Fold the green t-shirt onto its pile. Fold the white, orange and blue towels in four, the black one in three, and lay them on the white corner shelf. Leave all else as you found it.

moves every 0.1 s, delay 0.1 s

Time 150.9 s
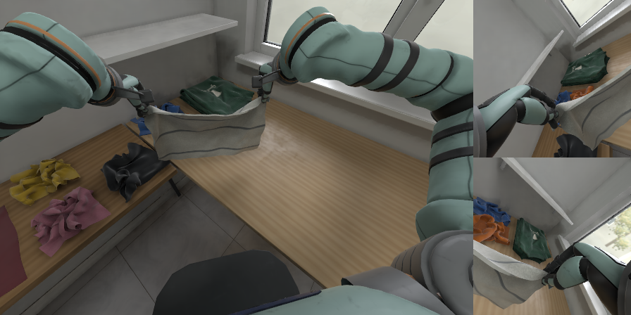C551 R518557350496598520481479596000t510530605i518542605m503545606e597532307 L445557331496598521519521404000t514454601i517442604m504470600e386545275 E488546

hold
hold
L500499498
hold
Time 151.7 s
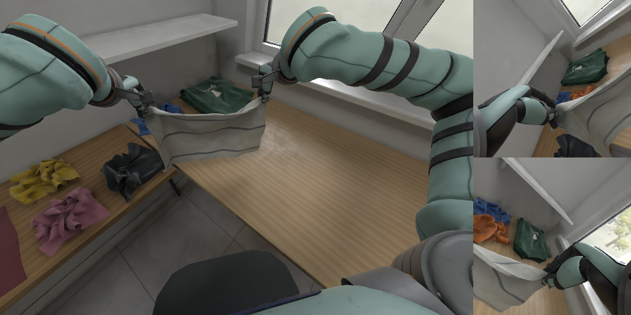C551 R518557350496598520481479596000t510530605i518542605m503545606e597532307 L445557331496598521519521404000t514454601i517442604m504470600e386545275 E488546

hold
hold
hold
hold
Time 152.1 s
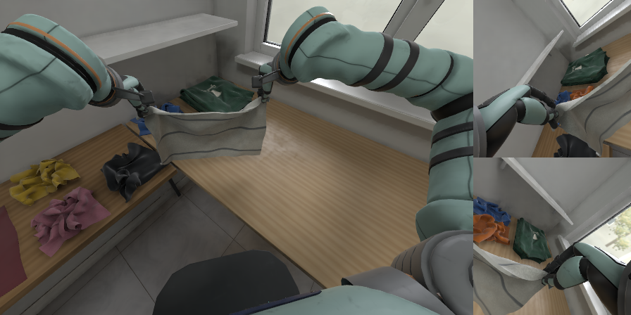C551 R518557350496598520481479596000t510530605i518542605m503545606e597532307 L445557331496598521519521404000t514454601i517442604m504470600e386545275 E488546

hold
hold
hold
hold
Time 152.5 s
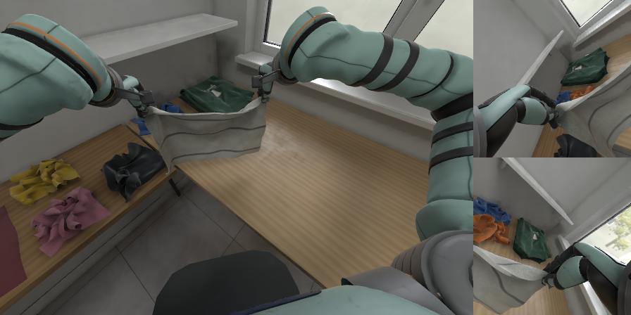C551 R518557350496598520481479596000t510530605i518542605m503545606e597532307 L445557331496598521519521404000t514454601i517442604m504470600e386545275 E488546

hold
hold
hold
hold
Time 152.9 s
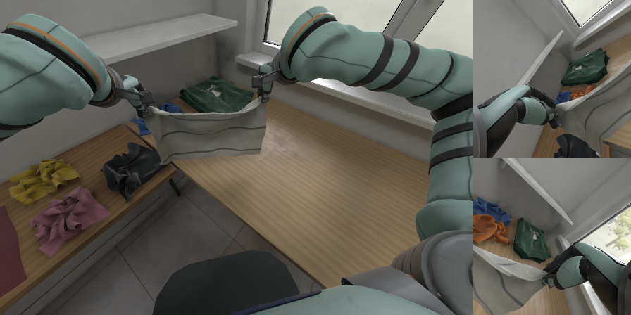C551 R518557350496598520481479596000t510530605i518542605m503545606e597532307 L445557331496598521519521404000t514454601i517442604m504470600e386545275 E488546

hold
hold
hold
hold
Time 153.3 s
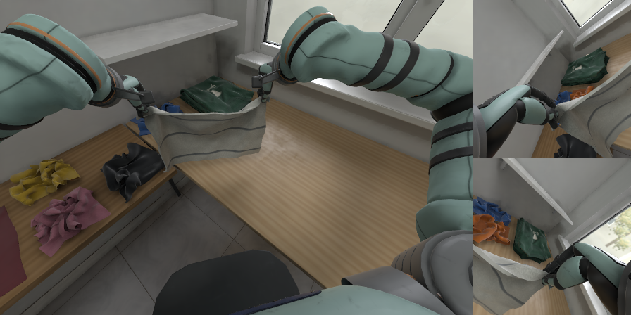C551 R518557350496598520481479596000t510530605i518542605m503545606e597532307 L445557331496598521519521404000t514454601i517442604m504470600e386545275 E488546

hold
hold
hold
hold
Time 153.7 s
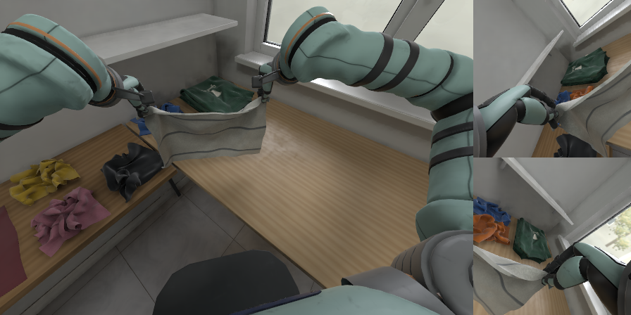C551 R518557350496598520481479596000t510530605i518542605m503545606e597532307 L445557331496598521519521404000t514454601i517442604m504470600e386545275 E488546

hold
hold
hold
hold
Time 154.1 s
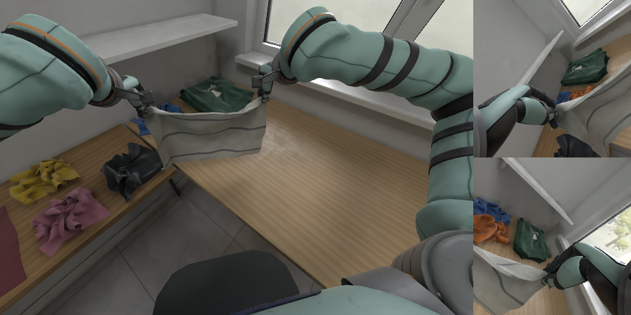C551 R518557350496598520481479596000t510530605i518542605m503545606e597532307 L445557331496598521519521404000t514454601i517442604m504470600e386545275 E488546

hold
hold
hold
hold
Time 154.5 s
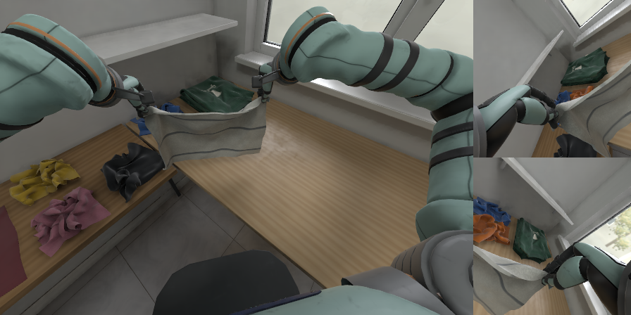C551 R518557350496598520481479596000t510530605i518542605m503545606e597532307 L445557331496598521519521404000t514454601i517442604m504470600e386545275 E488546

hold
hold
hold
hold
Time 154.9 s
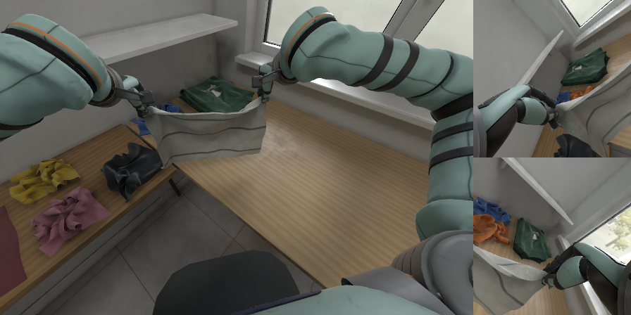C551 R518557350496598520481479596000t510530605i518542605m503545606e597532307 L445557331496598521519521404000t514454601i517442604m504470600e386545275 E488546

hold
hold
hold
hold
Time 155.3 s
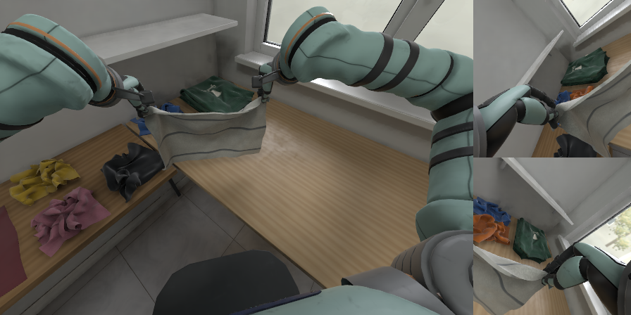C551 R518557350496598520481479596000t510530605i518542605m503545606e597532307 L445557331496598521519521404000t514454601i517442604m504470600e386545275 E488546

hold
hold
hold
hold
hold
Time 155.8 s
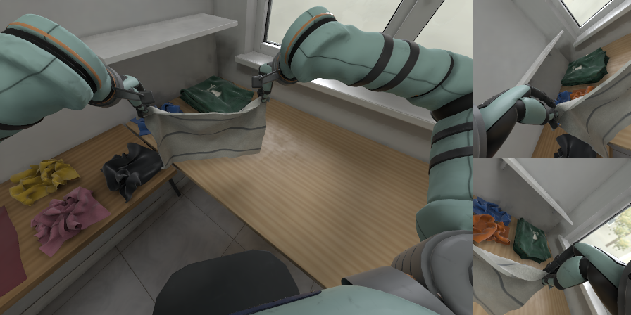C551 R518557350496598520481479596000t510530605i518542605m503545606e597532307 L445557331496598521519521404000t514454601i517442604m504470600e386545275 E488546

hold
hold
hold
B499500495
B498501486
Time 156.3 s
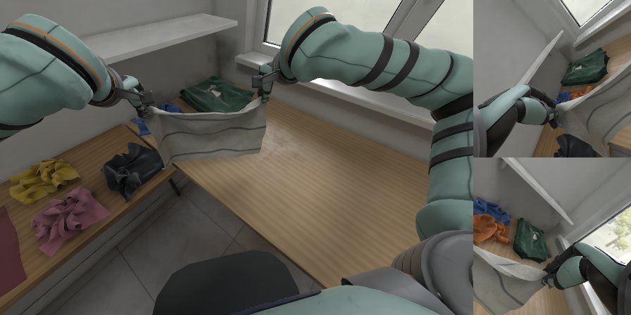C551 R518557350496598520481479596000t510530605i518542605m503545606e597532307 L445557331496598521519521404000t514454601i517442604m504470600e386545275 E488546

B496503476
L501498497 B494504466
B493505456
B491506447
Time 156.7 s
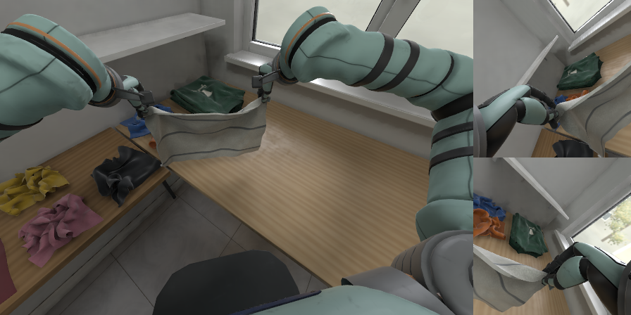C551 R518557349496598520481479596000t510530605i518541605m503545606e597532306 L445557330496598521519521404000t514454601i517442604m504470600e386545275 E488546

B490507440
Lt504473480 B489508434
B488508429
B488509425
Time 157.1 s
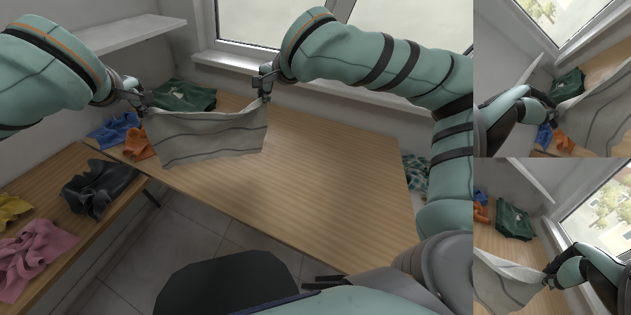C551 R518557349496598520481479596000t509530605i518541605m503546606e597532306 L445557330496598521519521404000t514454601i517442604m504470600e385545275 E488546

Li500524491 B488509423
B488509422
Ri496474484 B488509424
Lt503486490i496513494m501503498 B488509426
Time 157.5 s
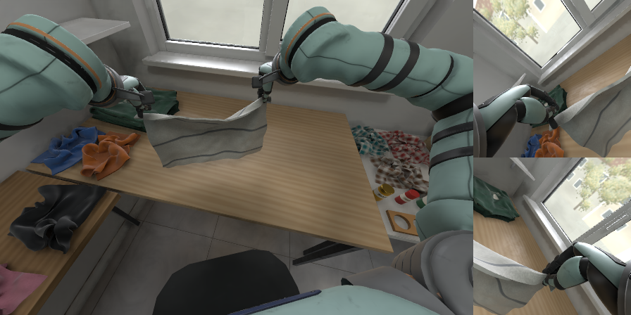C551 R518557350496598520481479596000t509531605i518541605m503546606e597532307 L445557330496598521519521404000t514442595i521452602m504471599e385545275 E488546

Lt503493496i497505498 B488508430
B489507435
Lt505495495i499506498m500499500 B491507442
Lt505494494i499507497m500499499 B492506450
